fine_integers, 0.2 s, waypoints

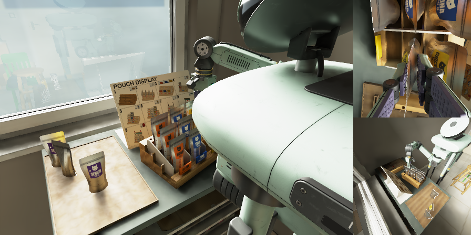R 589 -161 196, 0 0 -100, 98 22 0, 14. Base. Camera -16 352 585, 74 -48 -48, -54 -84 0
58917,-16052,19579,-19651,-24467,-24,1373,0,0,0

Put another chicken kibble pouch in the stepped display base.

58917,-16052,17679,-19887,-24303,-150,1299,49,25,3
